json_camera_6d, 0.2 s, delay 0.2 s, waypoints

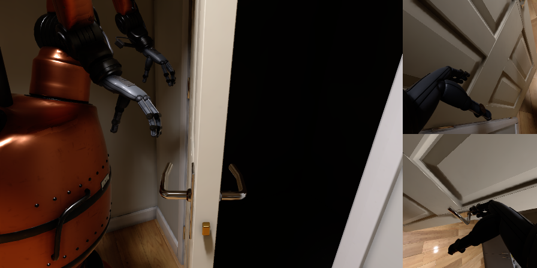R -138 -9 570, -1 98 20, 97 5 -23, 81, tips 13 -11 103, 18 88 105, 3 89 106, -11 90 103. L -152 -181 934, -5 92 39, -95 -16 26, 81, tips 13 10 103, 18 -89 104, 3 -89 105, -11 -90 102. Camera 1328, 5 -92 -39
{"right": {"position": [-0.138, -0.009, 0.570], "rotation": [0.231, -0.190, 0.954, 0.973, 0.053, -0.225], "gripper": 0.081, "thumb": [0.013, -0.011, 0.103], "index": [0.018, 0.088, 0.105], "middle": [0.003, 0.089, 0.106], "ring": [-0.011, 0.090, 0.103]}, "left": {"position": [-0.152, -0.181, 0.934], "rotation": [-0.302, 0.356, -0.884, -0.952, -0.159, 0.261], "gripper": 0.081, "thumb": [0.013, 0.010, 0.103], "index": [0.018, -0.089, 0.104], "middle": [0.003, -0.089, 0.105], "ring": [-0.011, -0.090, 0.102]}}

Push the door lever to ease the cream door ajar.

{"right": {"position": [-0.143, -0.010, 0.569], "rotation": [0.232, -0.188, 0.954, 0.973, 0.055, -0.225], "gripper": 0.081, "thumb": [0.013, -0.011, 0.103], "index": [0.018, 0.089, 0.104], "middle": [0.003, 0.090, 0.106], "ring": [-0.010, 0.090, 0.103]}, "left": {"position": [-0.152, -0.182, 0.934], "rotation": [-0.302, 0.357, -0.884, -0.952, -0.159, 0.262], "gripper": 0.081, "thumb": [0.013, 0.010, 0.103], "index": [0.018, -0.089, 0.104], "middle": [0.003, -0.089, 0.105], "ring": [-0.011, -0.090, 0.102]}}
